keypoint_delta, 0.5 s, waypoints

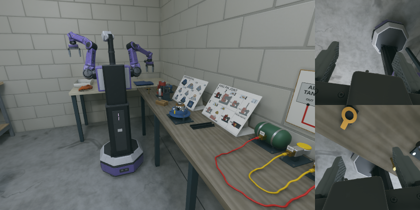R -104 285 2129, 0 100 0, 88 0 -48, 83. L -948 73 1895, 0 100 0, 96 0 29, 94. Base. Camera 556, 0 34 94, 100 1 0

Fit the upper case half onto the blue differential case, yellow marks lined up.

R500499499501501499501501499 L501499498499501501499501501 B582500500
